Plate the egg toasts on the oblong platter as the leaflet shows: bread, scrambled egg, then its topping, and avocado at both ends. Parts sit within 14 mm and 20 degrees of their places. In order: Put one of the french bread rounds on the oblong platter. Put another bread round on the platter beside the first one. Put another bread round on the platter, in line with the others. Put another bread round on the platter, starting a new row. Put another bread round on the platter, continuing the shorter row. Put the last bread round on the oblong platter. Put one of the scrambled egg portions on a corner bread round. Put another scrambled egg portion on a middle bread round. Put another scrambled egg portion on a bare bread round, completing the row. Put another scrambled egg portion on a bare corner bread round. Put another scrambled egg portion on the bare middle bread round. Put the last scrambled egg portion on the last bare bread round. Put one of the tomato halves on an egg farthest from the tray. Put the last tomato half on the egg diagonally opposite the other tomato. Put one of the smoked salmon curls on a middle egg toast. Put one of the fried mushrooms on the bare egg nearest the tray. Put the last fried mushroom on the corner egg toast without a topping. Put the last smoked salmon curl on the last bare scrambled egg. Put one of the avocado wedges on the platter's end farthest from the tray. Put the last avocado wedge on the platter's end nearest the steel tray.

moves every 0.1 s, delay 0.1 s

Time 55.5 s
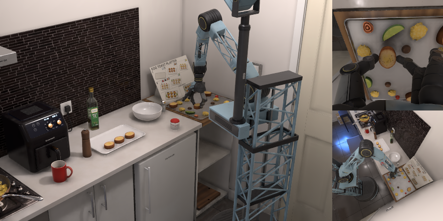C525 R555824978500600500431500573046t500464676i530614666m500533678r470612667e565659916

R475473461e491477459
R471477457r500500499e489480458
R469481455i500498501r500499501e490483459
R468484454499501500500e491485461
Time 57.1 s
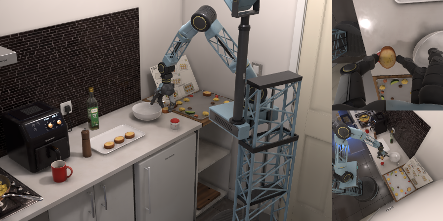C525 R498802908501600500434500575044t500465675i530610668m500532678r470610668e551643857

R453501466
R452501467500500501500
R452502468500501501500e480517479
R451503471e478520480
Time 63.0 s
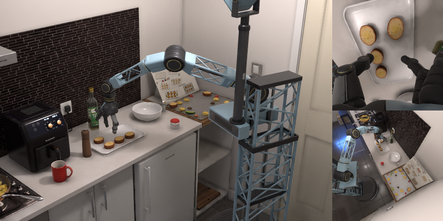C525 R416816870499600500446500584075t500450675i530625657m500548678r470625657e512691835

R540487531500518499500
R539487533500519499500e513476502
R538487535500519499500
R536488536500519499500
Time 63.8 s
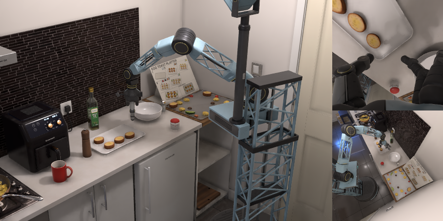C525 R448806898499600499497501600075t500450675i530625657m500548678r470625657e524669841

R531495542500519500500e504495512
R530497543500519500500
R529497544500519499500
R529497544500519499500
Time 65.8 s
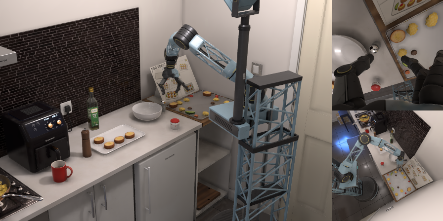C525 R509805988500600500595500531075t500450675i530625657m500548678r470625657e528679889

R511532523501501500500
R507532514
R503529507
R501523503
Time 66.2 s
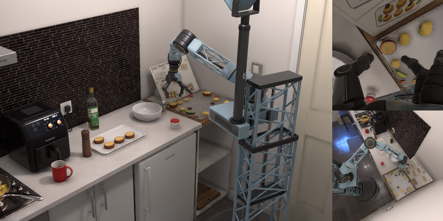C525 R514818998500600499596500529075t500450675i530625657m500548678r470625657e528689900

R500518501
R500511501
hold
hold
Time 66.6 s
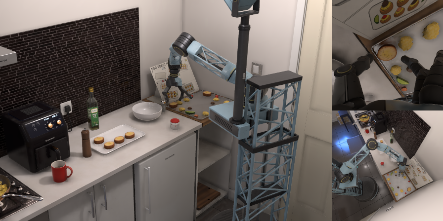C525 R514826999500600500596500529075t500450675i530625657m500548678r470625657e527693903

hold
hold
hold
R500501501500503500500e497505498
R499503501500505500500
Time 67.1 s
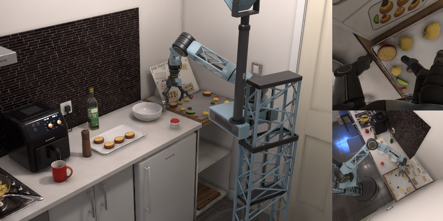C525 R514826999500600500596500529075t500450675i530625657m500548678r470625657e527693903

R499504501500505500500
R499503502500504500500
R500504501
R500505500
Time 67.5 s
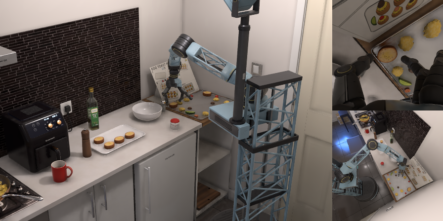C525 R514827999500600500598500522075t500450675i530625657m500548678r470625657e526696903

R500505500
R500504500
R500504500
R500505500
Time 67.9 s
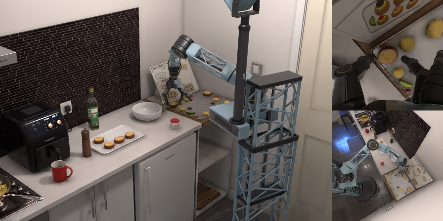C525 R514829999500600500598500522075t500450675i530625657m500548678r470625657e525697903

R501504500
R501503500
hold
hold
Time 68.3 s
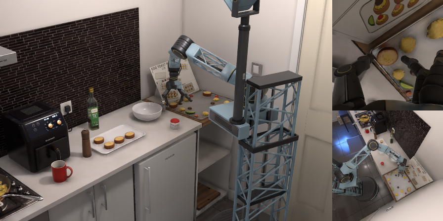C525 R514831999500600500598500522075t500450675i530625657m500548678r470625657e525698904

hold
R500500500t500504500m500497500
Rt500505500m500495500
hold
Rt500505500m500495500
Rt500505500m500495500
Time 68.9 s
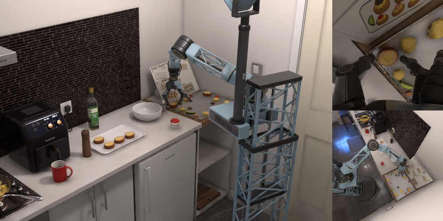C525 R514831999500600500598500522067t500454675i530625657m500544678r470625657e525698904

Rm500495500
Rt500505500m500495500
Rt500504500m500495500
Rt500504500m500495500
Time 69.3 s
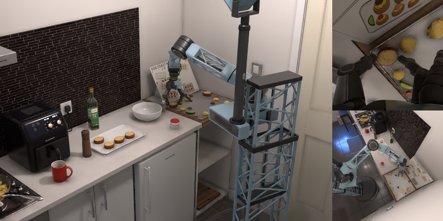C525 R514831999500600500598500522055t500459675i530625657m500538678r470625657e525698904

Rt500500501m500499500
Rt500502500i500498502m500496499r500497503
Ri500495504r500493506
Rt500503499i500494505m500495499
Ri500495504
Rt500503500i500494505r500495504
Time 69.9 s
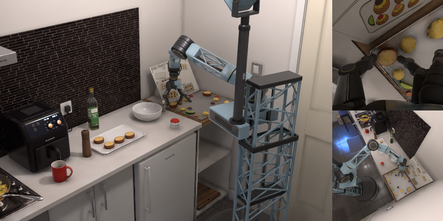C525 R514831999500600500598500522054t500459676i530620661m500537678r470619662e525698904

Rt500503500i500494505r500495504
hold
R500497500i500499501
R500492500
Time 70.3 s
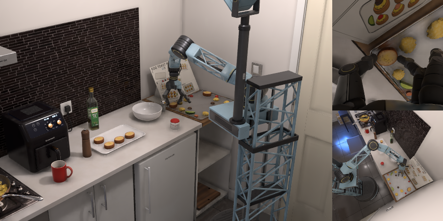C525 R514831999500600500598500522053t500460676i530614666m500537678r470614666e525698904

R500486498i500502498
R500481496t500503500m500496500
R499476492t500503500
R499472489500499500500t500501500i500512490m500501501r500511490
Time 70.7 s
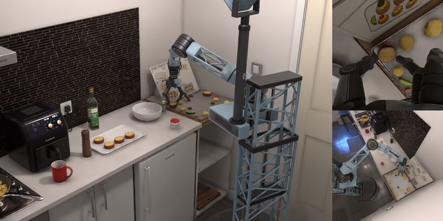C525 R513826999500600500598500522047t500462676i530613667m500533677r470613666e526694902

R499481491t500503500m500498501
R499492496t500505500m500496501
Rr500505496
Rt500505500m500495500
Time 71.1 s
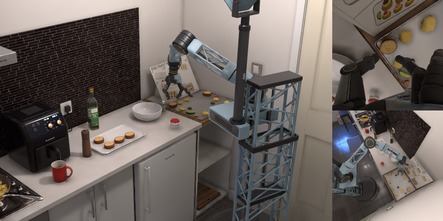C525 R513818996500600501597500523042t500465676i530622660m500531678r470623658e527688898

Rt500505500m500494500
Rm500494500
Rt500504500m500495500
Rt500499500m500504500
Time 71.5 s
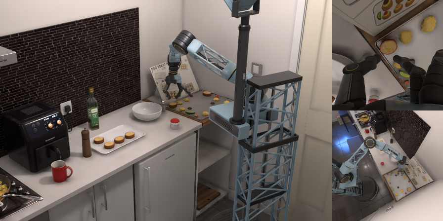C525 R513819996500600500597500523030t500471676i530623658m500524678r470625656e527688898

Rt500494500m500509500
Rt500490500m500513500
Rt500488500m500513500
Rt500488500m500512500
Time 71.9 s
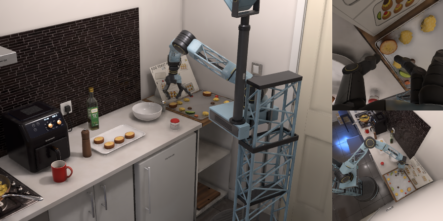C525 R513819996500600500597500523039t500467676i530623658m500530678r470625657e527688898

Rt500488500m500512500
Rt500488500m500511500
hold
Rt500495500
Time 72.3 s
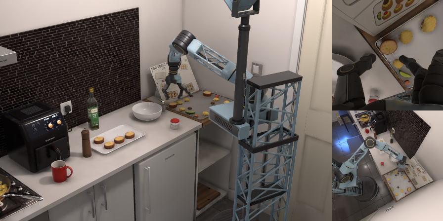C525 R513819996500600500597500523066t500454676i530623658m500544678r470625657e527688898

hold
hold
R501499501500502500500
R501498502500504500500
R502498504500508500500
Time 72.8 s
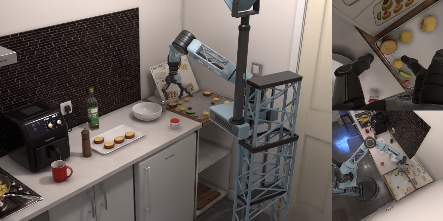C525 R513818996500600500598500521075t500450676i530623658m500548678r470625657e527688898

R502499506500511500500
R503501508500513500500
R503504509500515500500
R503510508500515500500
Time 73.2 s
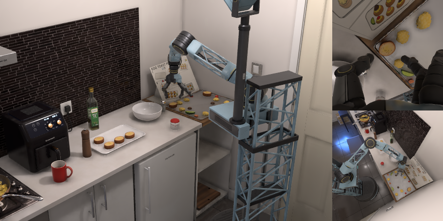C525 R514818998500600500600500507075t500450676i530623658m500548678r470625657e526690899

R503515507500512500500
R502516504500508500500
R501515502
R500509500
